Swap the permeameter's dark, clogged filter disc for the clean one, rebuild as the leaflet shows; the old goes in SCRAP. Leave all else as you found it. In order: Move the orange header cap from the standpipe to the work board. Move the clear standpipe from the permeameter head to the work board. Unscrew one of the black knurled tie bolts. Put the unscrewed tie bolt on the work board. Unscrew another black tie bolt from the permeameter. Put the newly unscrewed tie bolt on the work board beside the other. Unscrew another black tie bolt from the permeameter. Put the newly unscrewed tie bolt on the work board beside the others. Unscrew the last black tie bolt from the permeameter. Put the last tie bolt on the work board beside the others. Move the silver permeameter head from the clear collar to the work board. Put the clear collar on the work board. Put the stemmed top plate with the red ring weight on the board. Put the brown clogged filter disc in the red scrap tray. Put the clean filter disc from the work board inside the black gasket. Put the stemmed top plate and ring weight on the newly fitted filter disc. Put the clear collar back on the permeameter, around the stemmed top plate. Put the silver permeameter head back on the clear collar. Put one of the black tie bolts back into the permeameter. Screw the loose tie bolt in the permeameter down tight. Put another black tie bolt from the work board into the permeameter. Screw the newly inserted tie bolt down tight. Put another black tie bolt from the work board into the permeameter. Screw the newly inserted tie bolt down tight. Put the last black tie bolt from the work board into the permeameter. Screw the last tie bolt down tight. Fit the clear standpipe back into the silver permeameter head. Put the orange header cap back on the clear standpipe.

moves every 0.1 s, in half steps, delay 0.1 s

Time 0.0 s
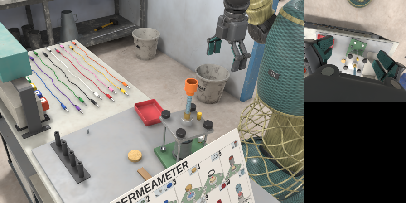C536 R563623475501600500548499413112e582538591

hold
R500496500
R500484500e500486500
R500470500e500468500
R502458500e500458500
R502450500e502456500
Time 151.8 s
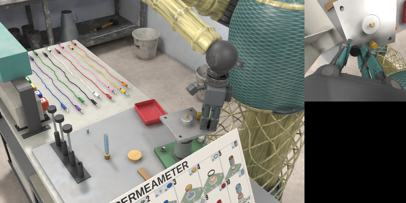C536 R550657439499600499506501600026e484566534

R502500500504398501500
R502500500504398501500e485542495
R502500500502398500500
R502500500502398500500e489536496
R502500500502398500500e489536496
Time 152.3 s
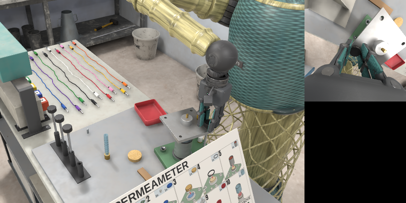C536 R550657439500600499420501560026e479577534

R500500502502398500500e490534498
R500500502502404502500e492528499
R500500502502440502500
hold
hold
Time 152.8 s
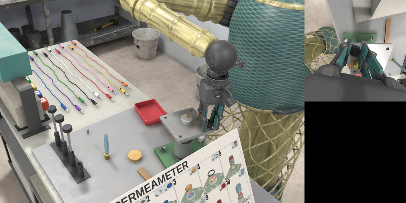C536 R550657439501600499402500481026e477585534

hold
R500500500502544502510e507484495
R500500500500588500500
R500500500500602500500e512464500
R500500500500602502500e510468500
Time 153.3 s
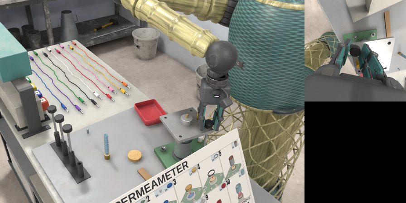C536 R550657439500600500401500512037e478582534

R500500500500602502500e513468498
R502500500498602500500
R500498500498604500500e514462502
R500498500498602500500
R500500500500602500500e516464501
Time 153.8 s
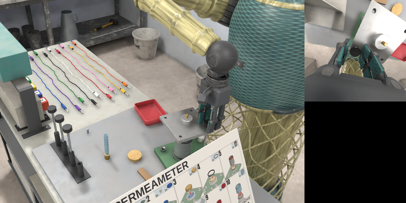C536 R550657439500600500454500589037e481572534

R502500500500604500500
R502500500498606500500e520458501
R500498500498606500500
R500498500498606500500e527456499
R500498500500606500500
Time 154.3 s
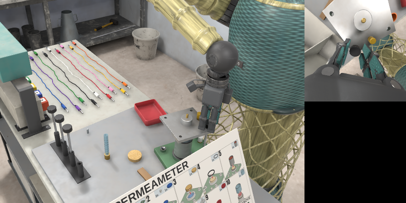C536 R550657439500600500550500587037e487560534

R500500500500606500500e533452498
R500500500498608500500
R500500500498610500500e539448497
R500498500498610500500
R500500500500612500500e550444494
